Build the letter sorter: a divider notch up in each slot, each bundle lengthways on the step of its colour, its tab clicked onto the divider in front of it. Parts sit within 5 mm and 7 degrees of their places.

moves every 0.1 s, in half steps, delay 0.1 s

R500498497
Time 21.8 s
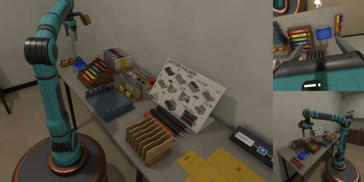C536 R392626572500600500430500571110

E505510
E518535
E536570
E552602
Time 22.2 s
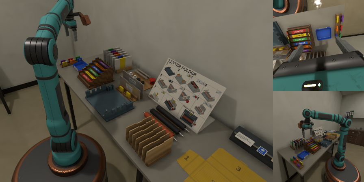C536 R392626572500600500430500571110

E561619
E559617
E548595
E530560
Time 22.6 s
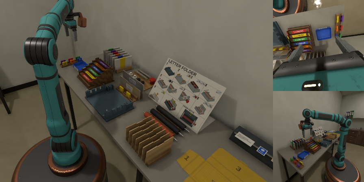C536 R392626572500600500430500571110

hold
hold
hold
hold
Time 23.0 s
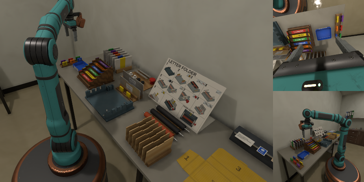C536 R392626572500600500430500571110

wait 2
R510498484500500500460
R522502469500500500460
R546506442500500500460
R563510422500502500460
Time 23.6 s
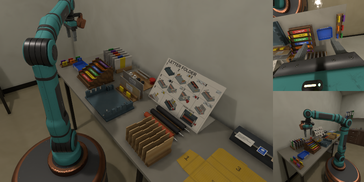C536 R396627567500600500430500571069

R576514406500502500460
R581516400501502499473
R582516398501502499500
R583516397501504499500
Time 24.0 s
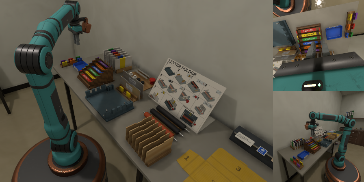C536 R410630551500600500431500572020

R584516398500504500500
R583516397
R583516399499502499500
R582516399499504499500
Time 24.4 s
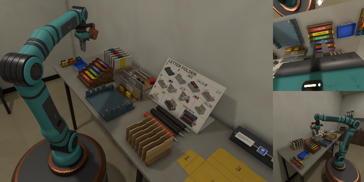C536 R425633533499600500432499574020

R582516399
R583516397500504497500
R584516398
R583516397500504497500
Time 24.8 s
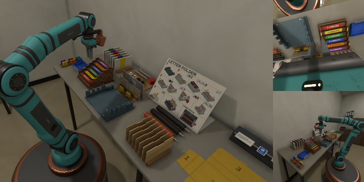C536 R440637515499600501434499575020

R583516400
R582516399498504499500
R583516400
R583516400498504499500
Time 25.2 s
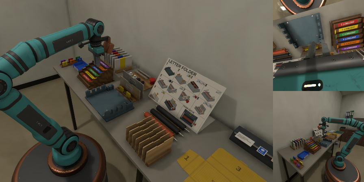C536 R454640497499600501436499577020

R585516399
R585516399498504499500
R585516399
R585516399497504497500
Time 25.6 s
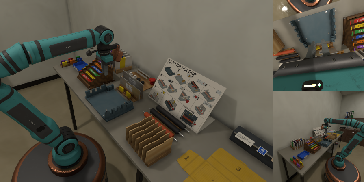C536 R469643480499600501437498578020

R584516398
R584516398497504498500
R585518399
R586518400498504499500
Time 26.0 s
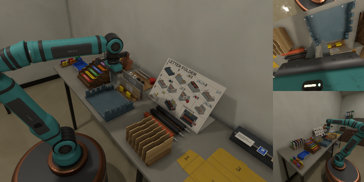C536 R484646462499600501439499579020

R587518398
R586516397498504499500
R587520398
R585522399
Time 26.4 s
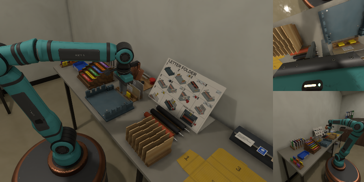C536 R499650445499600501441499580020

R582532402498502499500
R577544405
R564556423498502499500
R545564444
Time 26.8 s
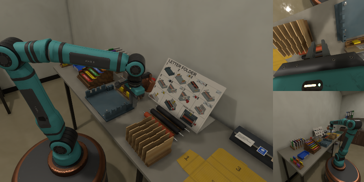C536 R512657428499600501442499581020

R525556469
R510542485
R503520495
hold
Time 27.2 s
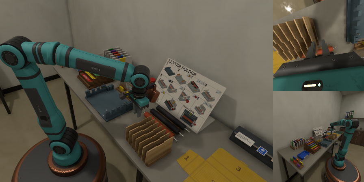C536 R516666424500600501442499581020

hold
R497498500
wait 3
R497496500
hold
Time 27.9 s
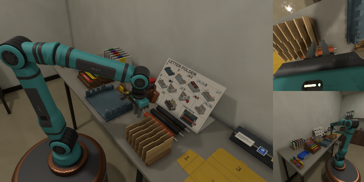C536 R516666424500600500442500581020

hold
hold
R503498490
R510502480
R517512470
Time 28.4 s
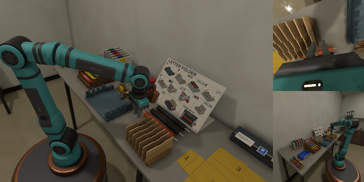C536 R516666424500600500442500581020

R519524467
R512540477
R507550487
R500548497
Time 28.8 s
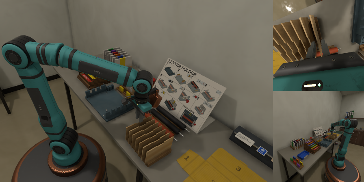C536 R519671419500600501442499581020

R498534499
R497518500
R497506500
hold
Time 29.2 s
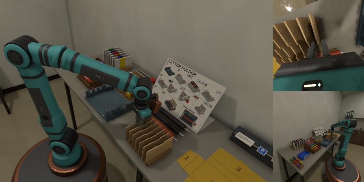C536 R519677419500600500442500581020

hold
R497498500500500500480
hold
hold
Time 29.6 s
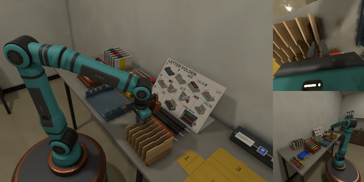C536 R519677419500600500442500581003

hold
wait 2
R498484499
R498466499
R498434499
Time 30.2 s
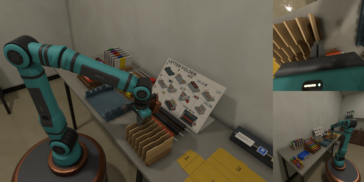C536 R519675419500600500442499581003

R497408500
R497386500
R496376502
R489378509
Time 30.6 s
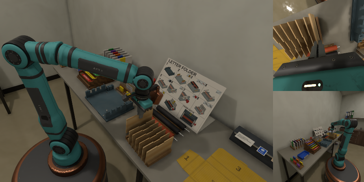C536 R519657419500600500442500581003

R478388524500504500500
R456410547500512500500
R435436571500520500500
R419462590500528500500
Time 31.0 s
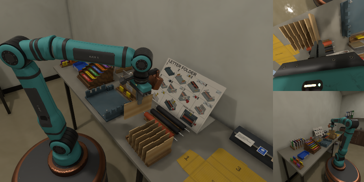C536 R513641426500600500447500585003

R413478597500534500500
R414490598502538501500
R413494597502538501500
R412498599502538501500
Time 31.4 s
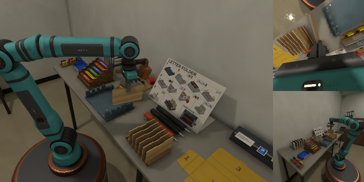C536 R498638443500600499466500594003

R414500599502538501500
R412500599502538501500
R413500599502538500500
R412500599502538500500
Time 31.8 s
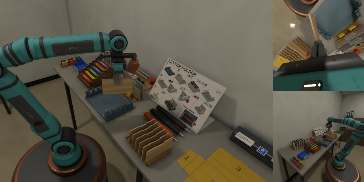C536 R483638461500600499489501599003

R413500597502538500500
R415500598502538500500
R416498596502538500500
R418500595502538502500
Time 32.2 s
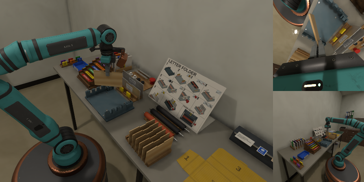C536 R468638478501600499512501599003

R419500595502538502500
R420500596502536502500
R418500596502536501500
R416500596502536501500
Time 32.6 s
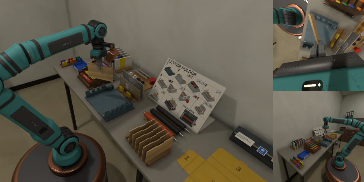C536 R453638495501600499534500594003

R415500599503538501500
R414500600501538502500
R414500601501538502500
R413504601502538503500
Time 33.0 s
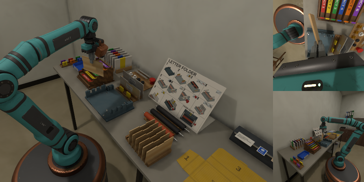C536 R439638512501600499555500584003

R413506600502538503500
R414514599501536502500
R415526598501532502500
R430550583501524501500
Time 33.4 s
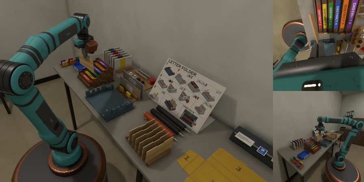C536 R424640529501600500572500569003

R446576562501516501500
R469592534
R484596515
R496578505
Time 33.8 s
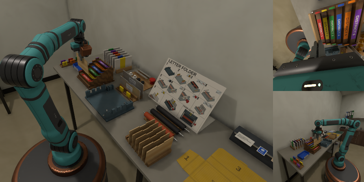C536 R417653537500600500577500564003

R500556500
R501530498
hold
hold
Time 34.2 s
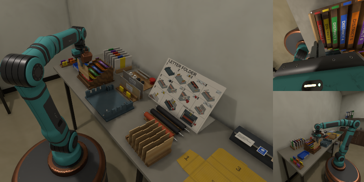C536 R417663538500600500577500564003

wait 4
R500498497
hold
hold
hold
R500506497
R500518497
R500528497
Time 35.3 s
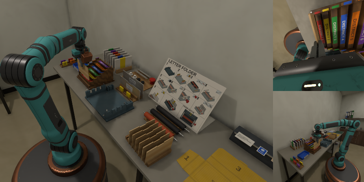C536 R417663538500600500577500564003

R500532497
R500528497
R500524497
R500520500
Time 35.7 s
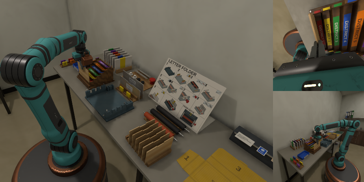C536 R417669537500600500577500564003

R500520500
R500522500
R500522497
R500520497
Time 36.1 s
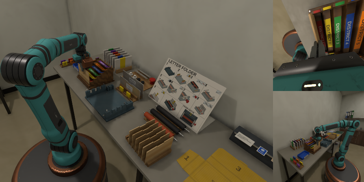C536 R417673538500600500577500564003

R500516497
R498510499
R498506499
hold
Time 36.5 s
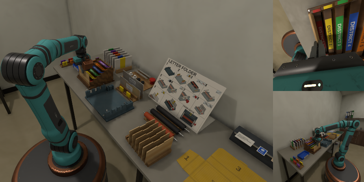C536 R417676538500600500577500564003

hold
hold
R500498497500500500510
R500498497500500500506
hold
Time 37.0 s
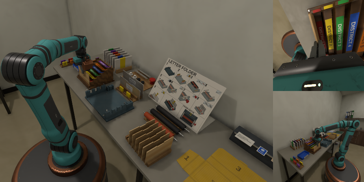C536 R417676538500600500577500564013

hold
R498488499
R498474499
R505450491
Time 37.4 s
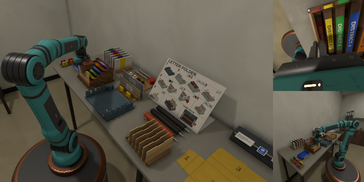C536 R417676538500600500577500564008

R518426476500496500500
R539420454500490500500
R560432430500482500500
R574456410500474500500
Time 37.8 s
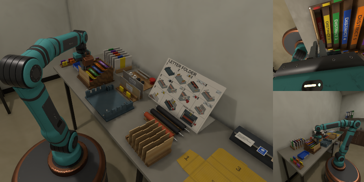C536 R421664533500600500574500567008

R581474401500468500500
R584484397500466500500
R585492397499464499500
R587496397499462498500
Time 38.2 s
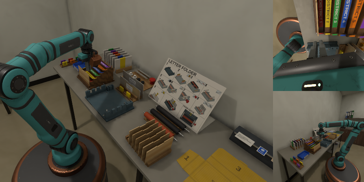C536 R436659516499600501560500580008

R586496397499462498500
R585496398499462498500
R584496400498464496500
R582496402498464496500
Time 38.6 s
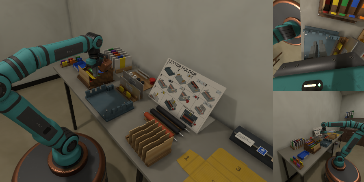C536 R451658498499600501540500592008

R583498402498464496500
R583498402499464498512
R582498402499464498500
R583496402500464498500
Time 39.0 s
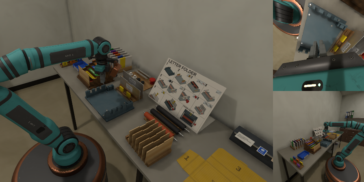C536 R465658481499600501519499598020

R585496401498464498500
R587496398498464498500
R589498397498462498500
R588498396498462498500
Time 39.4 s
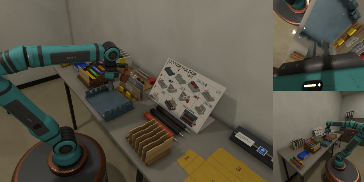C536 R480657464499600501497499600020

R588498395498462498500
R589496396498462498500
R588496396498462498500
R587496395499462498500
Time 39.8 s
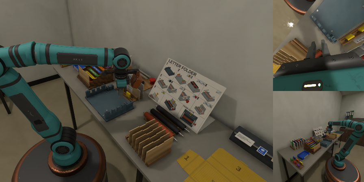C536 R495657446499600501474499597020

R588500397498462499500
R587504396498464499500
R586512398498466499500
R581522402498470499500
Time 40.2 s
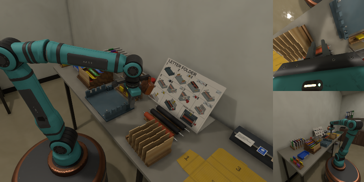C536 R511657428499600501453499588020

R568538417498478499500
R551548438498486499500
R530548462
R513536482
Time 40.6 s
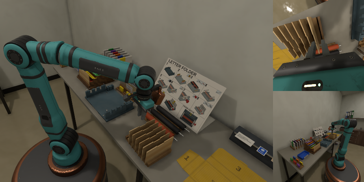C536 R522663414500600501442499581020

R503520495
hold
hold
hold
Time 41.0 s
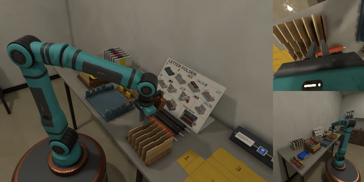C536 R524667413500600500442500581020

hold
hold
R496496502
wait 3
R497508500
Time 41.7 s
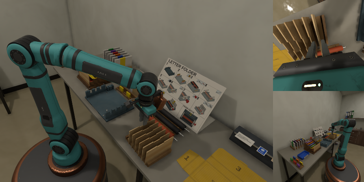C536 R523667413500600500442500581020

R497520500
R497538500500498500500
R497548500
R497544500
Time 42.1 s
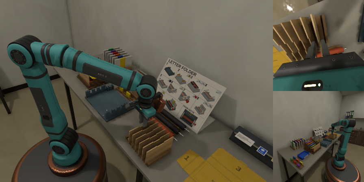C536 R523673413500600500441500581020

R497532500
R497516500
hold
hold
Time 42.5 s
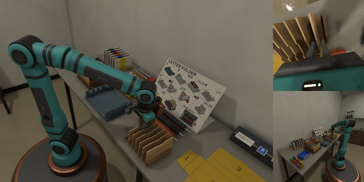C536 R523677413500600500441500581020

R498498499500500500480
hold
hold
R497498500
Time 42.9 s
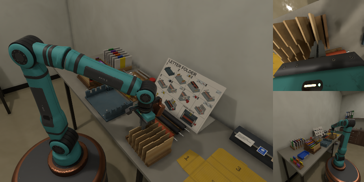C536 R523677413500600500441500581003

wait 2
R497484500
R497466500
R497434500
R497408500
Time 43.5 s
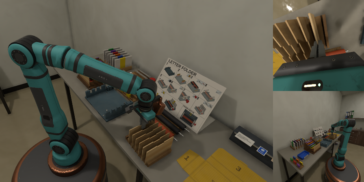C536 R523673413500600500441500581003

R497384500
R496374502
R487376511500502500500
R476386527500506500500
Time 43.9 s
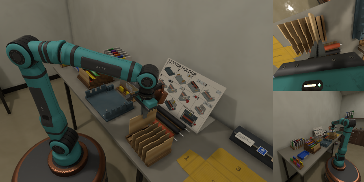C536 R523652414500600500441500581003

R456412554500512500500
R437438578500520500500
R423464595500528500500
R417480601500534500500
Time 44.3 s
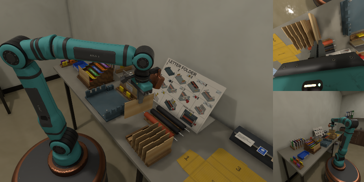C536 R514639426500600500450500587003

R415490603502536501500
R416496605502536501500
R417498606502538501500
R417500603502538501500
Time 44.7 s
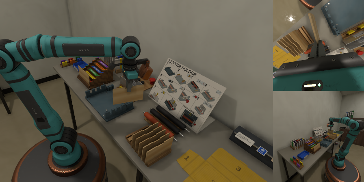C536 R499638444500600499471501596003

R416500604502538501500
R417500603502538500500
R418500605502538500500
R417500605502538500500
